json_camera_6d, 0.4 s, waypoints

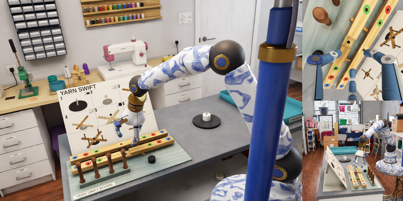R -87 151 990, -18 82 55, -37 -57 73, 63, tips 0 -39 146, 34 20 147, -34 20 146. Base. Camera 641, -8 -91 -42
{"arm": {"position": [-0.087, 0.151, 0.990], "rotation": [-0.911, 0.073, -0.406, -0.372, -0.572, 0.731], "gripper": 0.063, "thumb": [0.000, -0.039, 0.146], "index": [0.034, 0.020, 0.147], "middle": [-0.034, 0.020, 0.146]}, "base": [0.000, 0.000, 0.000]}

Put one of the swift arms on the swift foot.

{"arm": {"position": [-0.084, 0.197, 1.011], "rotation": [-0.906, 0.334, -0.260, -0.378, -0.361, 0.853], "gripper": 0.063, "thumb": [0.000, -0.039, 0.146], "index": [0.034, 0.020, 0.146], "middle": [-0.034, 0.020, 0.146]}, "base": [0.000, 0.000, 0.000]}
